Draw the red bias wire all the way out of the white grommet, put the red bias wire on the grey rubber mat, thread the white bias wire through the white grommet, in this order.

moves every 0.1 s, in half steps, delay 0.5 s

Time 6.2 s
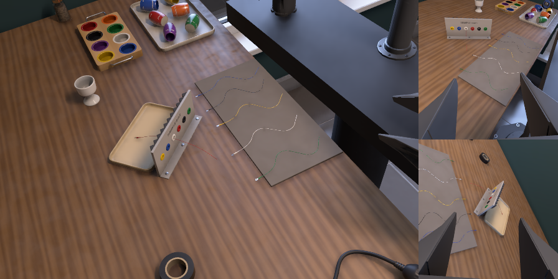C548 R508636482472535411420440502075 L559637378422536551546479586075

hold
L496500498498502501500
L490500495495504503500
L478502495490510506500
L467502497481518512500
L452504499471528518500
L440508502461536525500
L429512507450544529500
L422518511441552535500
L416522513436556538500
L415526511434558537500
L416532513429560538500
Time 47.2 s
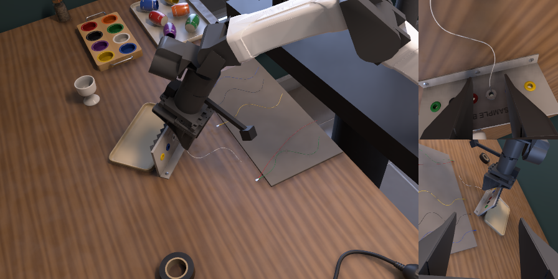C548 R508636482472535411420440502075 L471676408453588511459489410038

L506506480515458502500
L507508474518452503495
L499500472518450505500
L493496474517452508500
L493504481514460508500
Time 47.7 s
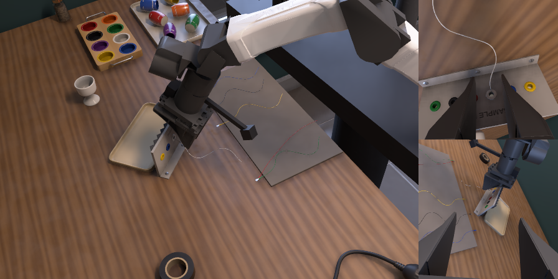C548 R508636482472535411420440502075 L471677408453588510464491407026

L495518489510470505500
L497522492507478503500
L498524494504486502500
L498524494
hold
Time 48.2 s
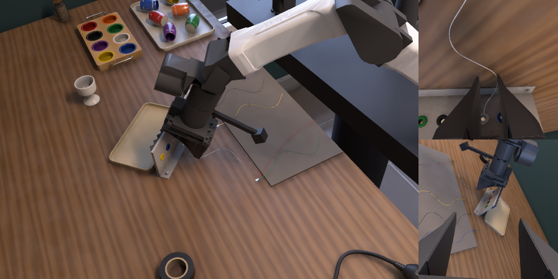C548 R508636482472535411420440502075 L474684404454589506487500401021

L498524494
L498524494500496500479
hold
hold
hold
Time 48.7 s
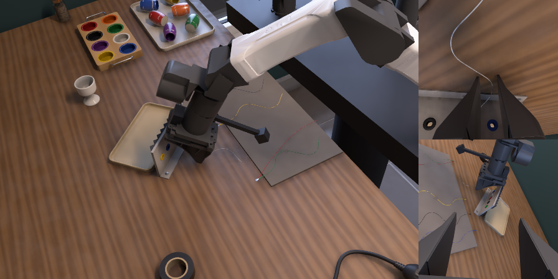C548 R508636482472535411420440502075 L474685404454588505494502400021

hold
hold
hold
hold
hold
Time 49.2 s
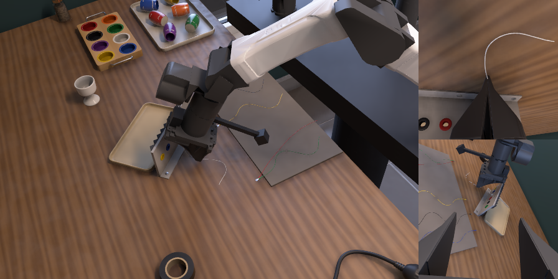C548 R508636482472535411420440502075 L473685402452588503496502400000

hold
hold
L501510509502502499500
L492494514502504503500
L481474519504506510500
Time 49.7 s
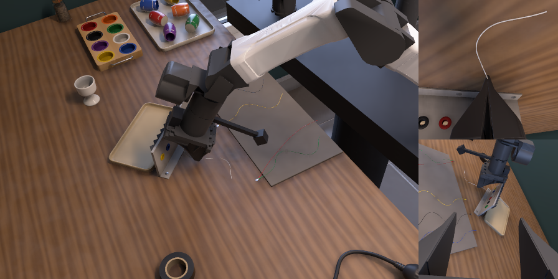C548 R508636482472535411420440502075 L473685402452588503496502400000

L469454522503508517500
L460442527504510521500
L452436533504512526500
L450442536
L451454538505510523500
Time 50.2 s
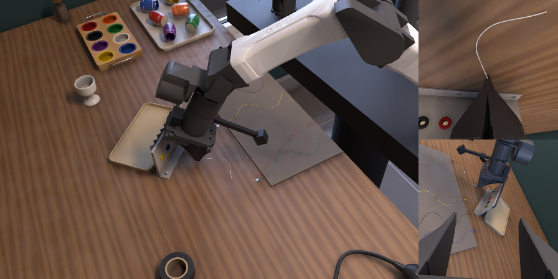C548 R508636482472535411420440502075 L473685403452588504495502400000

L454466536505510518500
L462478533
L470486528504508510500
L477494524503506508500
L484504520
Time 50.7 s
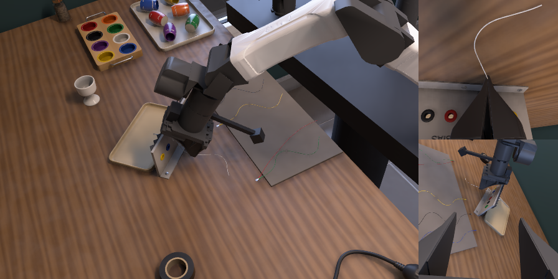C548 R508636482472535411420440502075 L470682406447585506492502400000

hold
hold
hold
hold
hold
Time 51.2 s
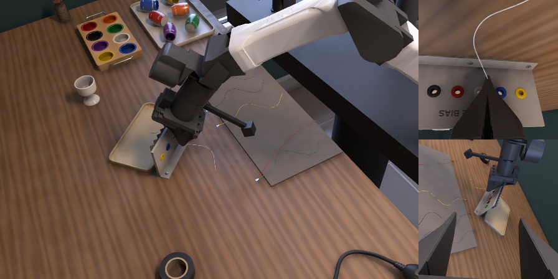C548 R508636482472535411420440502075 L466677409442581509490503401000

hold
hold
hold
hold
hold
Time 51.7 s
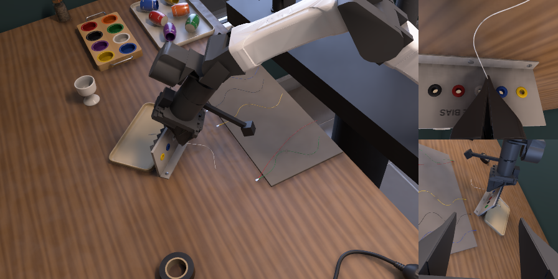C548 R508636482472535411420440502075 L466677409442581509490503401000

hold
L493502511498508504500
L495494508493510504500
L496486512488518507500
L495482515483524511500
